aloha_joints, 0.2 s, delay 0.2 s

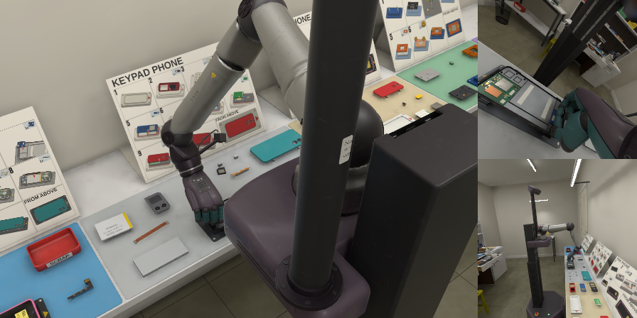R joints 16 84 34 86 143 -63 34, 385 62 17, -2 -1 -100, -100 0 2, 0, tips 18 41 104, 19 54 105, 7 43 71, -10 41 63, -21 39 57. Torso joints 877. Base. Camera -321 424 904, 64 -40 -66, -55 -84 -2
[0.272, 1.463, 0.587, 1.498, 2.494, -1.099, 0.588, 0.00, 0.018, 0.041, 0.104, 0.019, 0.054, 0.105, 0.007, 0.043, 0.071, -0.010, 0.041, 0.063, -0.021, 0.039, 0.057, 0.877, 0.000, 0.000, 0.000]

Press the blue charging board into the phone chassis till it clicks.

[0.278, 1.448, 0.592, 1.511, 2.497, -1.102, 0.590, 0.01, 0.018, 0.037, 0.105, 0.019, 0.057, 0.107, 0.007, 0.043, 0.071, -0.010, 0.041, 0.062, -0.021, 0.039, 0.057, 0.877, 0.000, 0.000, 0.000]
